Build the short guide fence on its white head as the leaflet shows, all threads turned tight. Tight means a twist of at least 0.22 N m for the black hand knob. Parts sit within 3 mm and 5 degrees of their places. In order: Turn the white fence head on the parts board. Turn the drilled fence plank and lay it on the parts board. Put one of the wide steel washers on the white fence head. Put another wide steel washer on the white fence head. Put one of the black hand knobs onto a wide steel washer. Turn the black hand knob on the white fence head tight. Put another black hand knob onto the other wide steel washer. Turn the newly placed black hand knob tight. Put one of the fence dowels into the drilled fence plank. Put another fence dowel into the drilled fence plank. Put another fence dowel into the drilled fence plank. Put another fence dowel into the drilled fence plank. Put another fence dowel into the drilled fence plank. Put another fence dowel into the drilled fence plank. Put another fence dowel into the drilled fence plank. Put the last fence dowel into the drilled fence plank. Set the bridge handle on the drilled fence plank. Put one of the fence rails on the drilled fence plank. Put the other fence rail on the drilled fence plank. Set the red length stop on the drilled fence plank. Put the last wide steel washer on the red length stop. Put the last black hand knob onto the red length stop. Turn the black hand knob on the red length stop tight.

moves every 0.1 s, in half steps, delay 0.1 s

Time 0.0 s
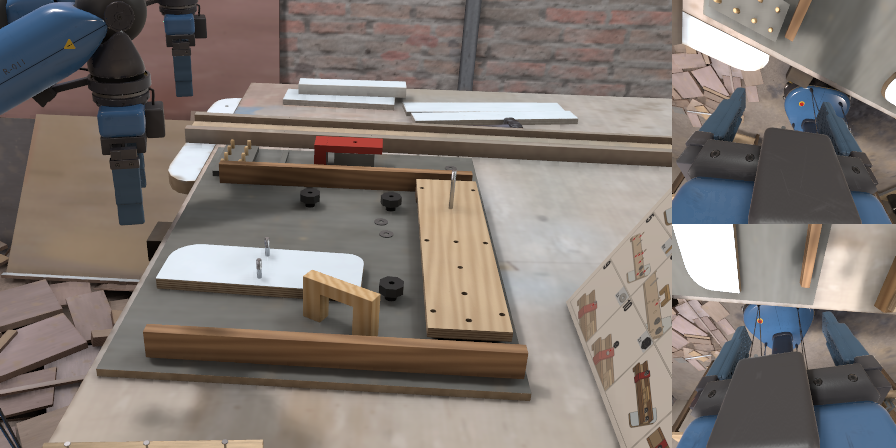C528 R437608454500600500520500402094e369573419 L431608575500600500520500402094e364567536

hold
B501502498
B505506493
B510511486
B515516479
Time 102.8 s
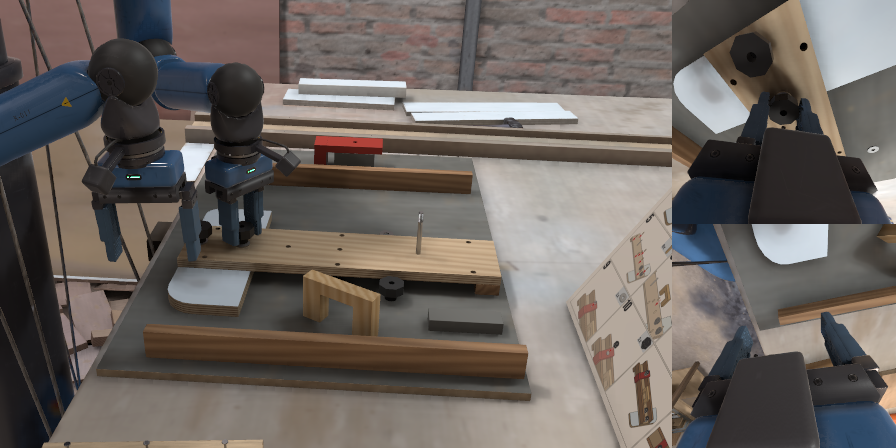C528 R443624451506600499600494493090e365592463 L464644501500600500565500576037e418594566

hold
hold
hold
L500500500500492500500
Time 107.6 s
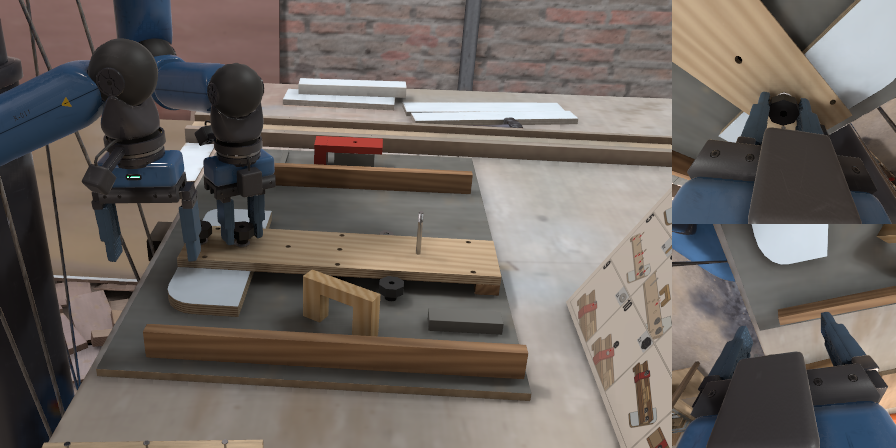C528 R443624451506600499600494493090e365592463 L464644501500600500405500469037e418594566

L500500500500614500500
L500500500500614500500
L500500500500614500500
L500500500500614500500
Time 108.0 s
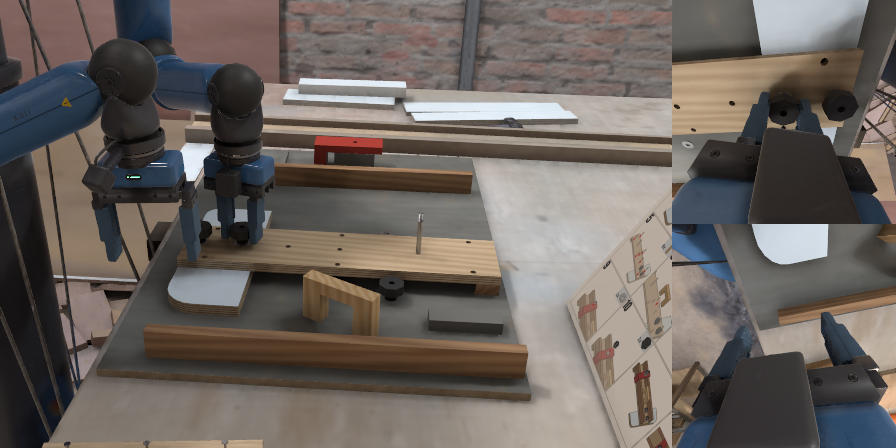C528 R443624451506600499600494493090e365592463 L464644501500600500415500553037e418594566

L500500500500614500500
L500500500500614500500
L500500500500614500500
L500500500500614500500
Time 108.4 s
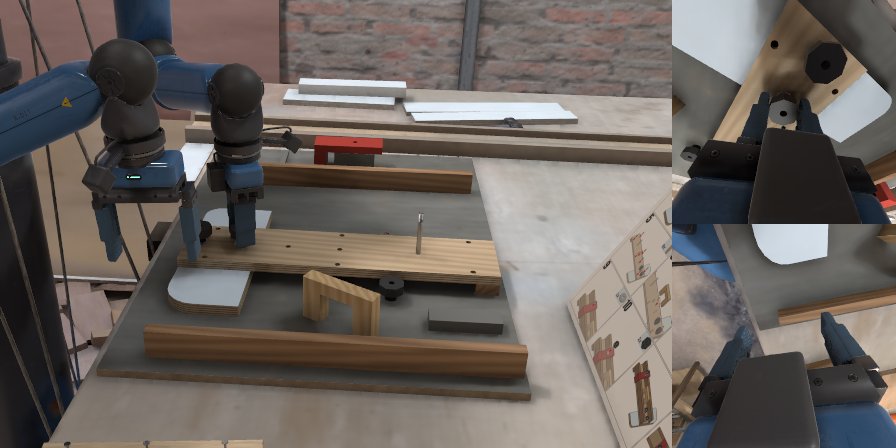C528 R443624451506600499600494493090e365592463 L464645501500600500487500599037e418594566

L500500500500614500500
L500500500500606500500
L500500500500566500500
hold
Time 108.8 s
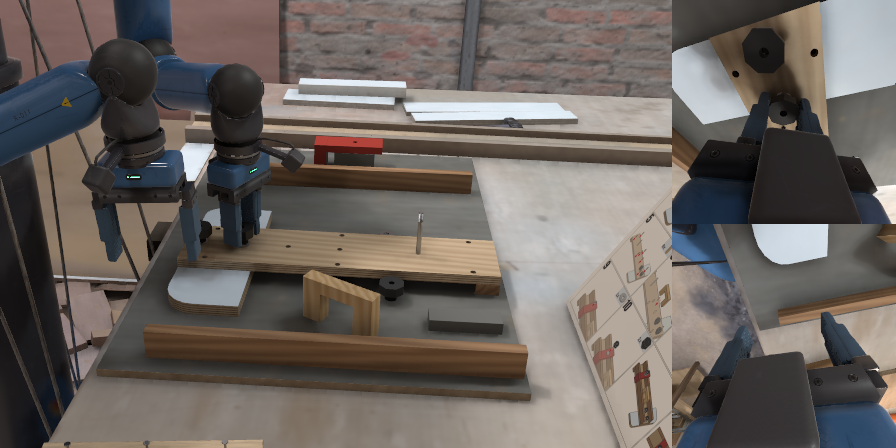C528 R443624451506600499600494493090e365592463 L464645501500600500562500578037e418594566

hold
hold
L500500500500500500510
hold
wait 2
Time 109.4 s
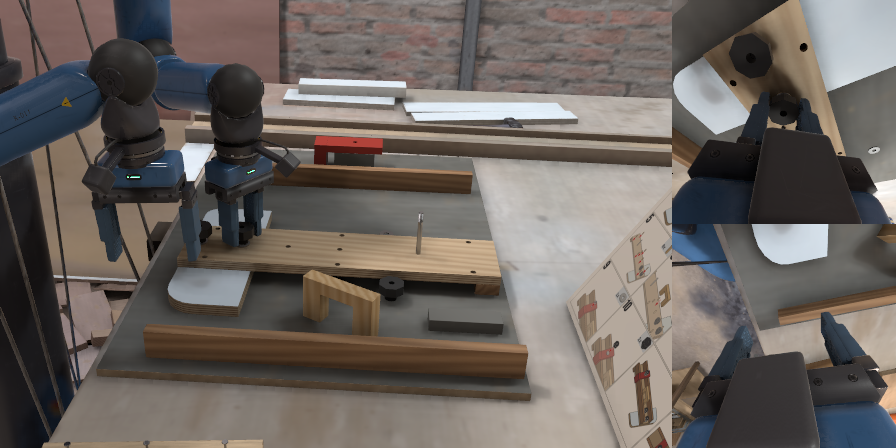C528 R443624451506600499600494493090e365592463 L464645501500600500565500576039e418594566

hold
hold
L500498500500474500500
L500498500500428500500
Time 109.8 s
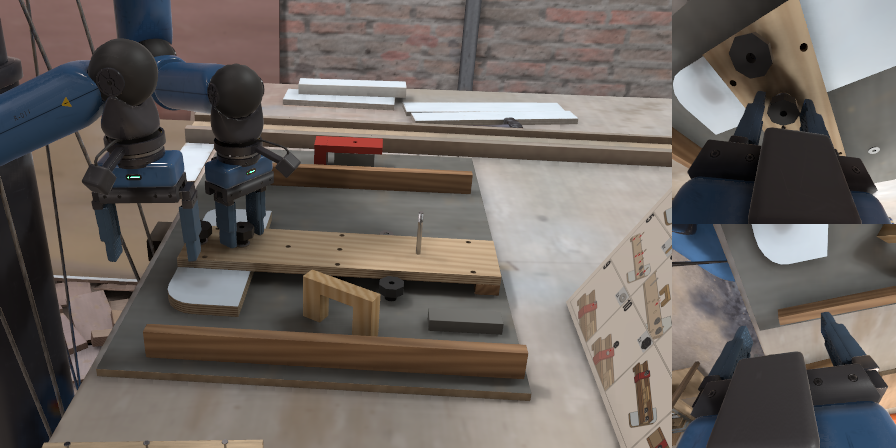C528 R443624451506600499600494493090e365592463 L464645501500600500559500581047e418594566

L500500500500396500500
L500500500500386500500
L500500500500386500500
L500500500500386500500
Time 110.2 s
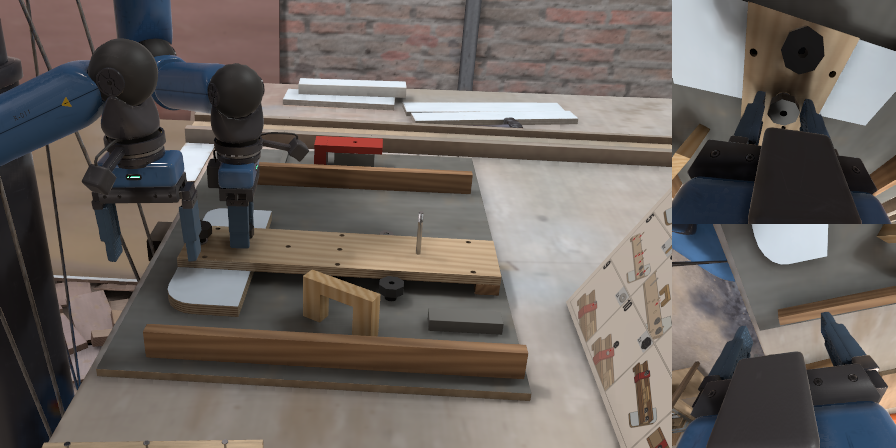C528 R443624451506600499600494493090e365592463 L464645501500600500480500598047e418594566

L498500501500386500500
L498500501500388500500
L500498500500388500500
L500498500500386500500
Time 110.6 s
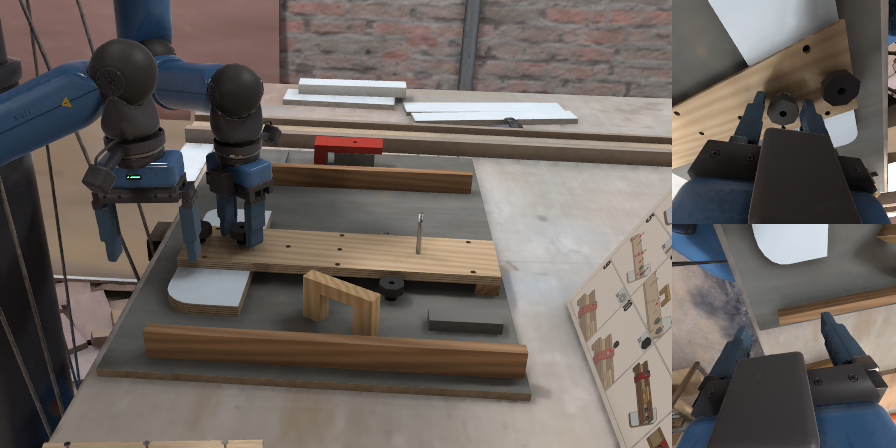C528 R443624451506600499600494493090e365592463 L464645501500600500412500547047e418594566

L500500500500386500500
L500500500500386500500
L500500500500386500500
L500500500500386500500
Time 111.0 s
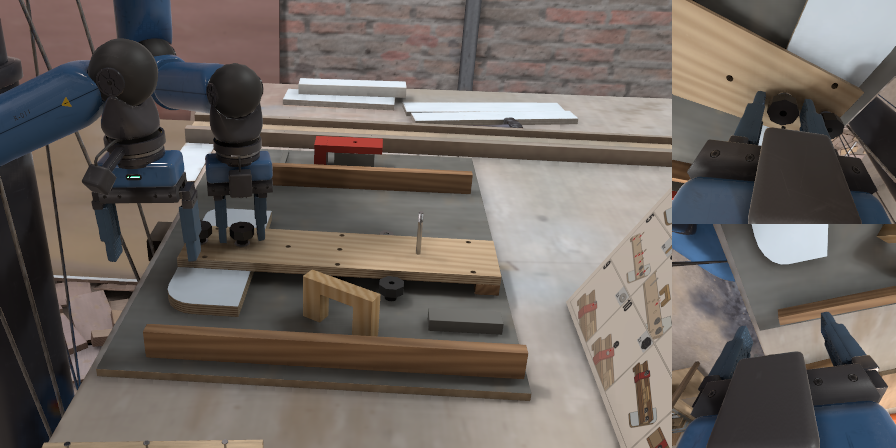C528 R443624451506600499600494493090e365592463 L464645501500600500407500462047e418594566

L500500500500386500500
L500500500498386501500
L500498500498386501500
L500498500500386500500
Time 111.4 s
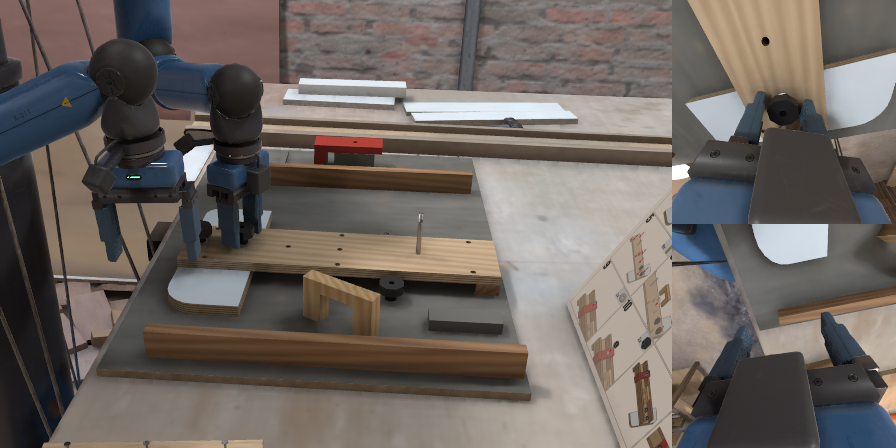C528 R443624451506600499600494493090e365592463 L464644501500600500470500405047e418594566

L500500500500386500500
L500500500500388500500
L500500500500388500500
L500500500498386501500
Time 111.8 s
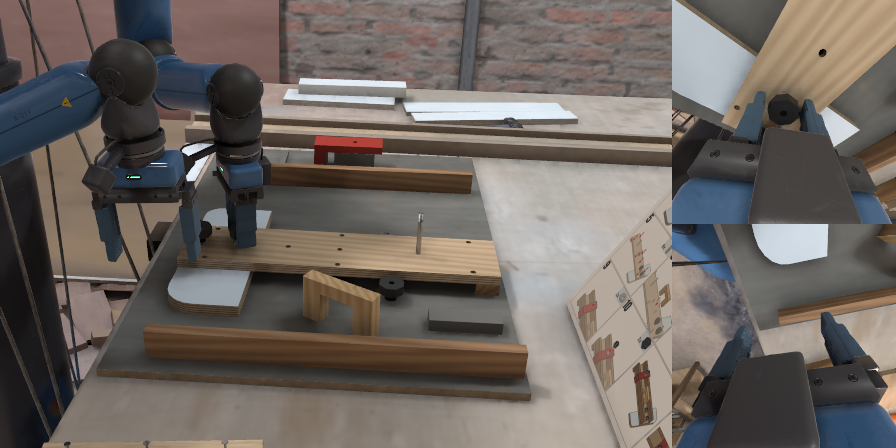C528 R443624451506600499600494493090e365592463 L464645501500600500554500416047e418594566

L500500500498412501460
L500500500500458500460
L500500500500490500460
hold
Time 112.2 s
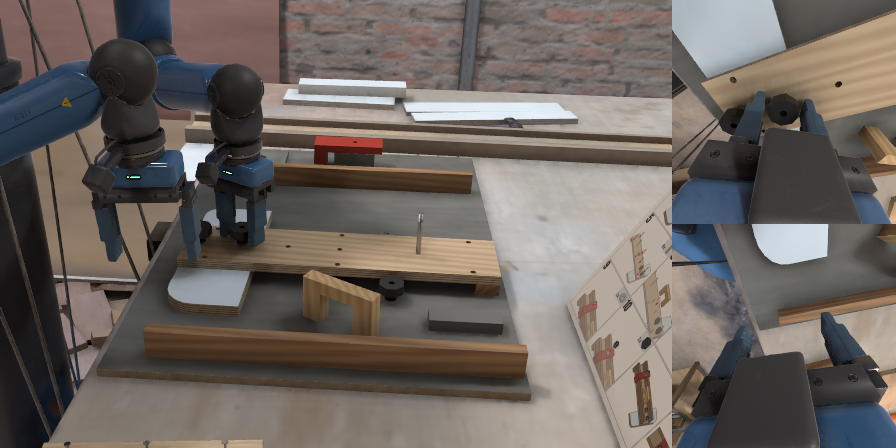C528 R443624451506600499600494493090e365592463 L464645501500600500583500444043e418594566

L498498501500500500460
L500498500500500500490
L500498500500528500490
L500498500500574500490
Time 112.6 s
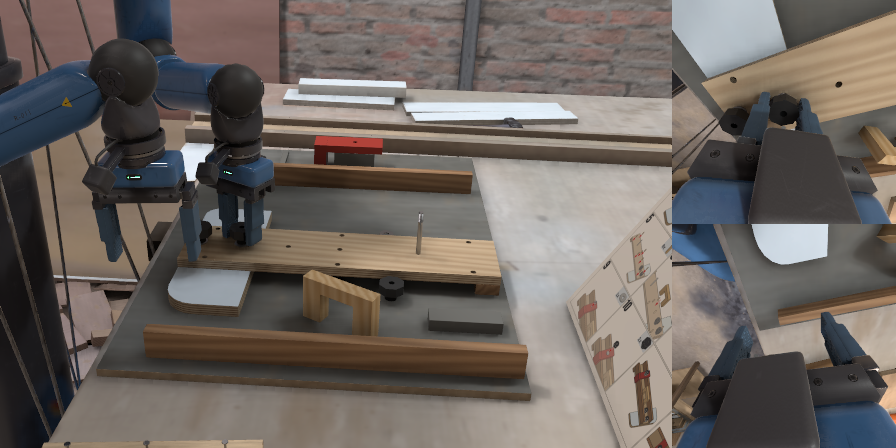C528 R443624451506600499600494493090e365592463 L464645501500600500578500437036e418594566

L500498500500604500500
L500498500500612500500
L500498500500614500500
L500498500500614500500
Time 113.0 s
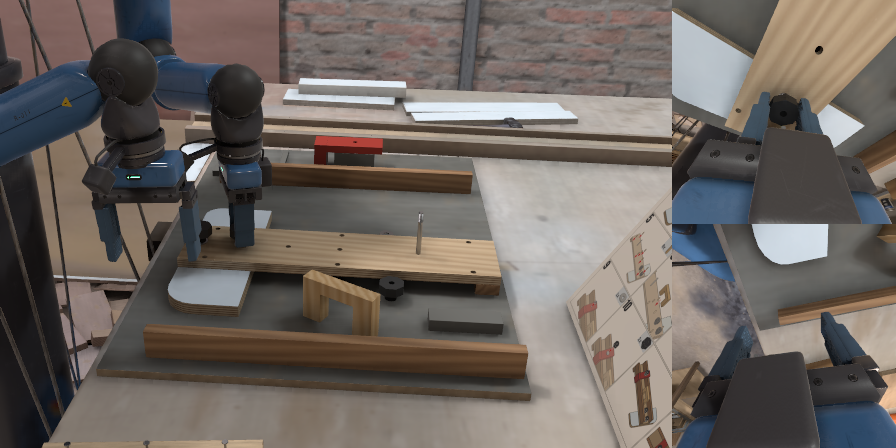C528 R443624451506600499600494493090e365592463 L464645501500600500495500400036e418594566

L500498500500614500500
L500498500500614500500
L500498500500614500500
L500498500499614498500
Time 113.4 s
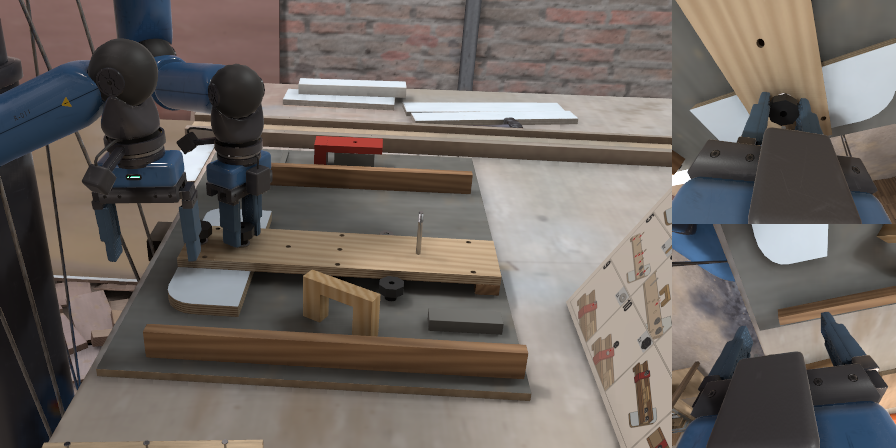C528 R443624451506600499600494493090e365592463 L464645501500600500427500432036e418594566

L500498500499614498500
L500498500500614500500
L500498500500614500500
L500498500499614498500
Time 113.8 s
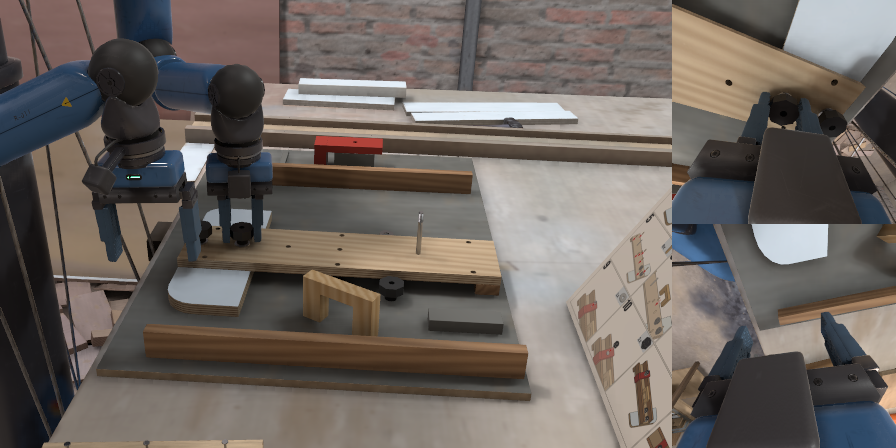C528 R443624451506600499600494493090e365592463 L464645501500600500401500513036e418594566

L500498500500614500500
L500498500500614500500
L500498500500614500500
L500498500500614500500
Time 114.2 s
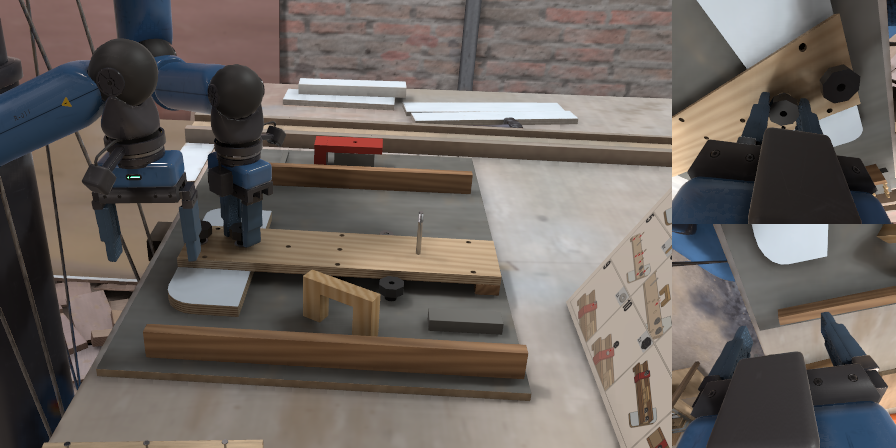C528 R443624451506600499600494493090e365592463 L464645501500600500446500584036e418594566

L500498500500614500500
L500498500500614500500
L500498500500614500500
L500498500500614500500
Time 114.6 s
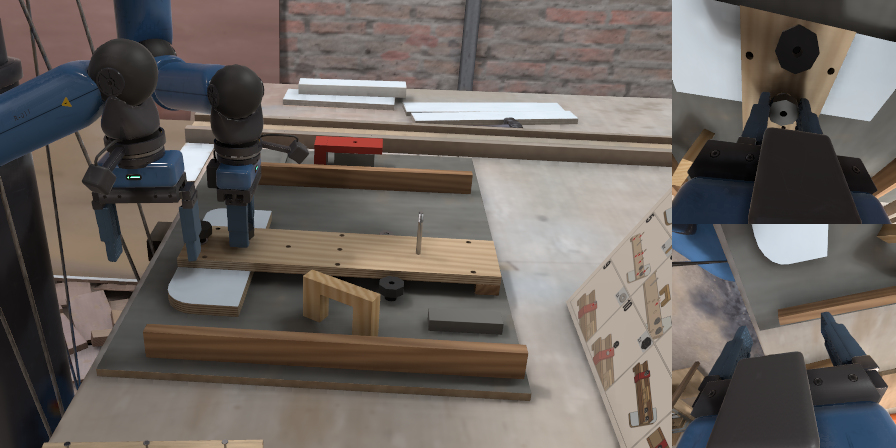C528 R443624451506600499600494493090e365592463 L464645501500600500531500595036e418594566

L500498500500588500500
L500498500500542500500
hold
hold
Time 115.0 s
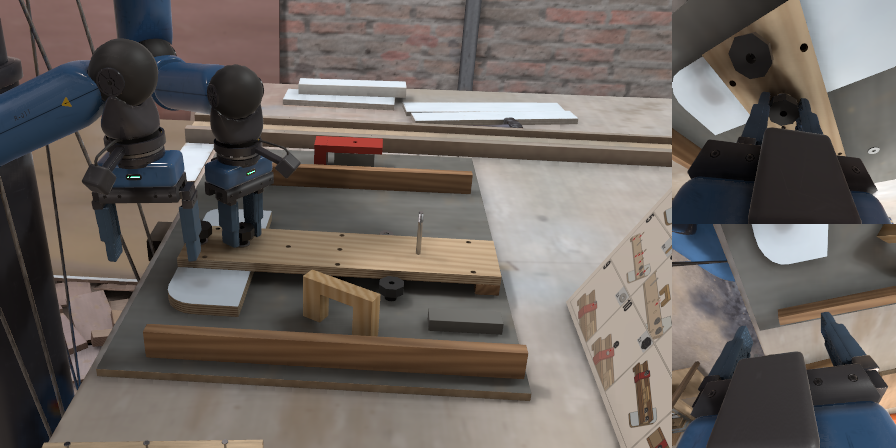C528 R443624451506600499600494493090e365592463 L464645501500600500565500576036e418594566

hold
hold
hold
L500496500
hold
hold
L500496500500500500511
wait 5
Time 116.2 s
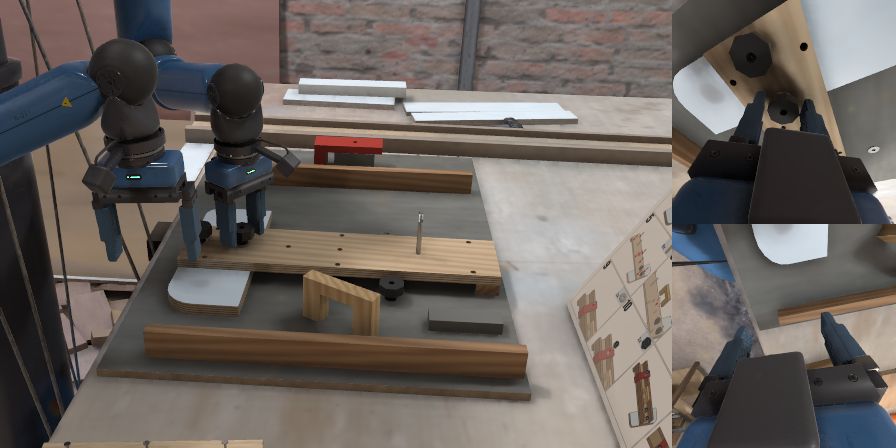C528 R443624451506600499600494493090e365592463 L464644501500600500565500576047e418594566

L500500500500474500500
L500500500500428500500
L500500500500398500500
L498500501500388500500
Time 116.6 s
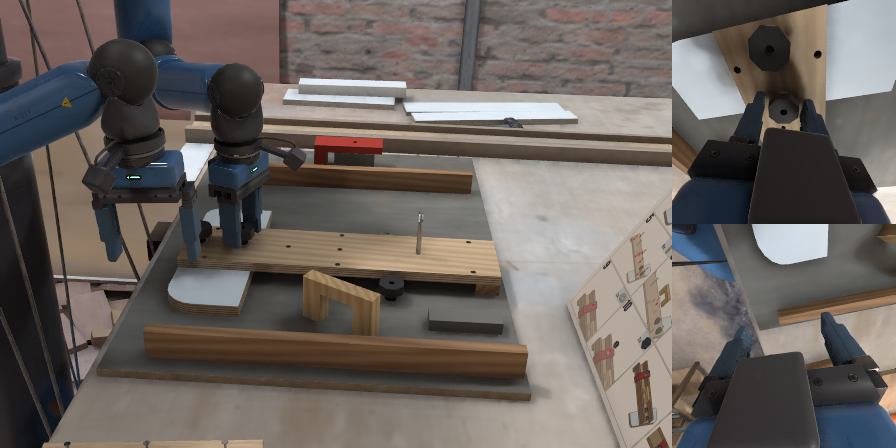C528 R443624451506600499600494493090e365592463 L464644501500600500524500597047e418594566

L498500501500388500500
L500500500500388500500
L500500500500388500500
L500500500500388500500
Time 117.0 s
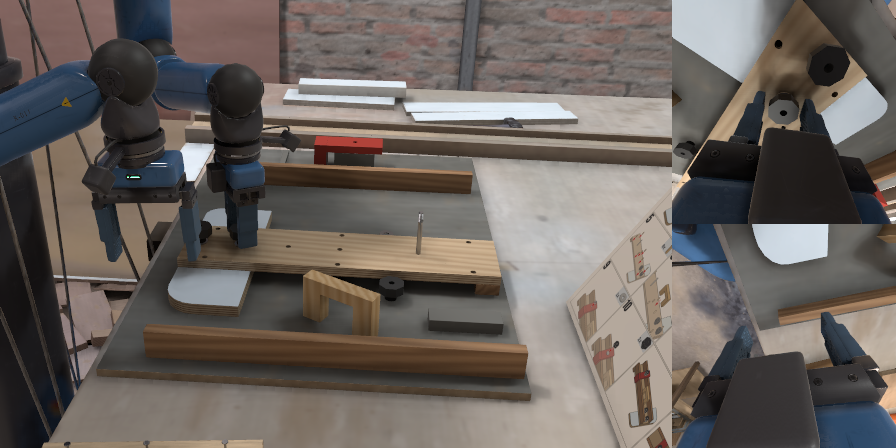C528 R443624451506600499600494493090e365592463 L464644501500600500442500581047e418594566

L500500500500388500500
L500500500500388500500
L500500500500388500500
L500500500500388500500
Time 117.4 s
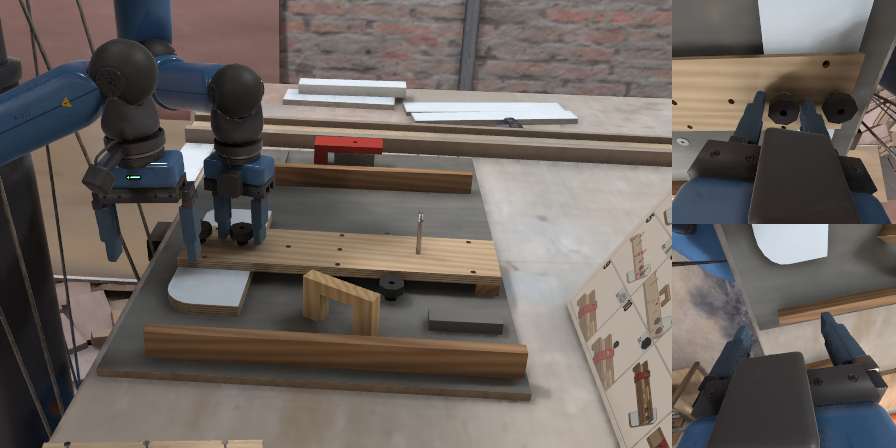C528 R443624451506600499600494493090e365592463 L464645501500600500400500508047e418594566

L500498500500388500500
L500498500500388500500
L500500500500388500500
L500500500500386500500
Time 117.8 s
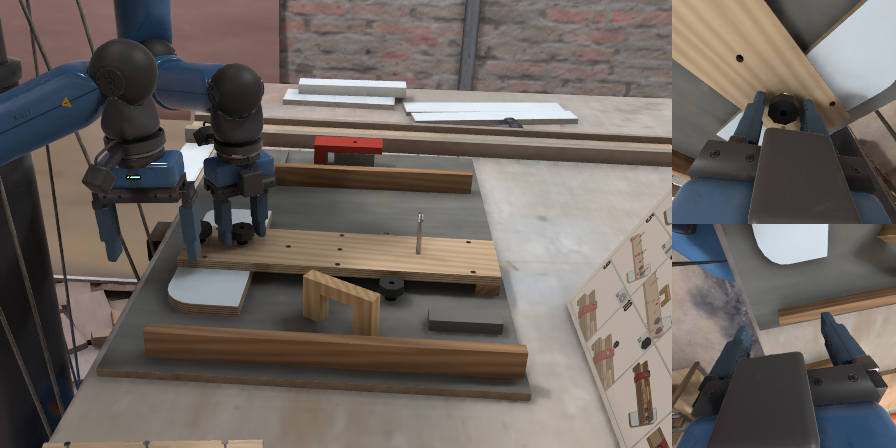C528 R443624451506600499600494493090e365592463 L464645501500600500429500429047e418594566

L500500500500388500500
L498498501500388500500
L498498501500388500500
L500500500500388500500
